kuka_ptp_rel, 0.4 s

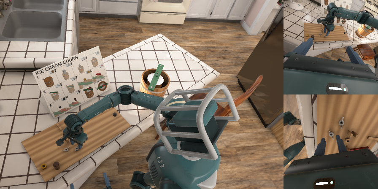R joints 75 19 -79 77 -105 92 -19, 521 -72 68, 0 0 -100, 97 -25 0, 35. L joints 20 44 13 141 -87 83 1, 357 166 298, 44 -77 -45, -84 -53 9, 110. Torso joints 390. Base. Camera 227 438 1150, 3 -66 -75, -97 -21 15

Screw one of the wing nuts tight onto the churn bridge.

R: PTP_REL {A1 -0.05, A2 -0.18, A3 -0.97, A4 -1.05, A5 0.21, A6 -1.19, A7 -9.80}
